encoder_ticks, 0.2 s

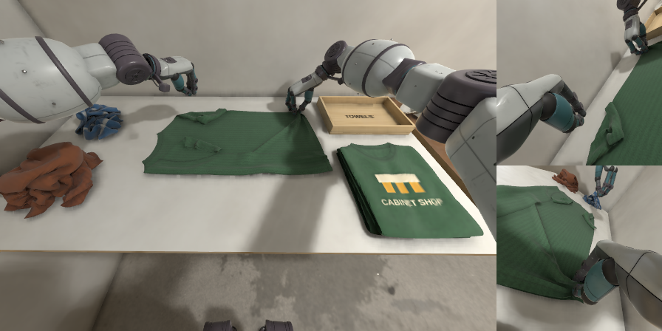R joints 117 29 -95 44 131 -73 -83, 933 -221 21, 1 3 -100, 3 100 3, 0, tips 21 40 153, 30 60 154, 6 61 153. L joints 118 58 -88 105 52 -38 29, 867 224 155, 39 -2 -92, -79 50 -35, 0, tips 19 -52 152, 31 -64 154, 6 -64 154. Torso joints 353. Base. Head 0 52. Camera 234 0 495, 62 0 -79, 0 -100 0
3377,2383,967,2545,3537,1222,1101,0,21,40,153,30,60,154,6,61,153,3387,2709,1050,3237,2642,1612,2383,0,19,-52,152,31,-64,154,6,-64,154,353,0,0,2048,2048,2640

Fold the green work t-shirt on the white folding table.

3373,2381,968,2540,3539,1222,1098,0,25,75,139,28,37,143,7,52,149,3387,2708,1050,3235,2643,1613,2383,0,21,-54,152,30,-63,154,6,-63,154,353,0,0,2048,2048,2639
